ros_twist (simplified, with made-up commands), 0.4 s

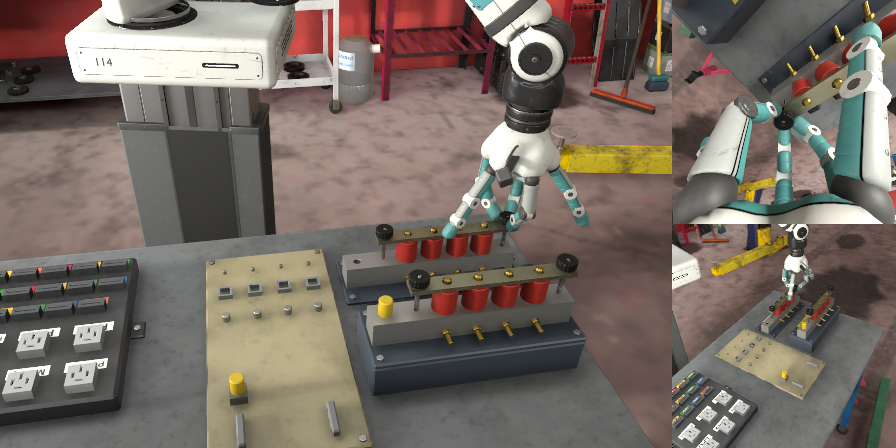R 301 578 960, 0 0 -100, -98 -22 0, 20, tips 0 -18 146, 101 -33 139, 11 14 147, -10 15 147, -100 -33 139. Camera 1068 368 1477, -81 -5 -58, -6 100 1

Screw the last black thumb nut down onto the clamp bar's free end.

twist: {linear: {x: 0.001, y: -0.001, z: 0.000}, angular: {x: -0.01, y: 0.01, z: -1.98}}
gripper: {position: 0.005}
thumb: {thumb_x: 0.000, thumb_y: 0.000, thumb_z: 0.000}
index: {index_x: 0.000, index_y: 0.000, index_z: 0.000}
middle: {middle_x: 0.000, middle_y: 0.000, middle_z: 0.000}
ring: {ring_x: 0.000, ring_y: 0.000, ring_z: 0.000}
little: {little_x: 0.012, little_y: 0.004, little_z: 0.008}
